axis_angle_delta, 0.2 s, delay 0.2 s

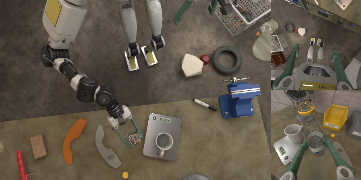R 726 -289 132, 84 21 -49, 33 -93 17, 54. L 350 61 401, 0 0 -100, 0 -100 0, 124. Camera 676 -266 1045, -18 6 -98, 30 96 0

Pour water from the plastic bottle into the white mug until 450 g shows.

right position: -1.8 0.0 -1.3; rotation: 0.94 0.34 0.00 9.0; gripper: 5.2
left position: 0.0 0.0 0.0
